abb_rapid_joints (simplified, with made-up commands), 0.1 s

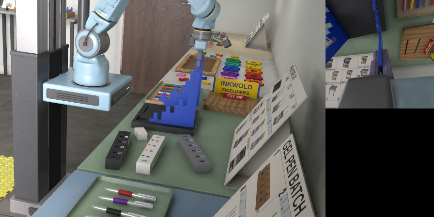R joints 6 25 -16 102 -9 64 134, 522 -155 204, 0 0 -100, -6 100 0, 5. Torso joints 471. Base. Camera 667 -1573 494, -17 93 -31, 97 21 9
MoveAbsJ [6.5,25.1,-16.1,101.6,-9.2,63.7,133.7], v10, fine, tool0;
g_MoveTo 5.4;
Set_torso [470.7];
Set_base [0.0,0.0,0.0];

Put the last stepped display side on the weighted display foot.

MoveAbsJ [6.5,25.4,-16.1,101.9,-8.8,63.1,133.8], v30, fine, tool0;
g_MoveTo 0.0;
Set_base [0.0,-0.2,0.0];
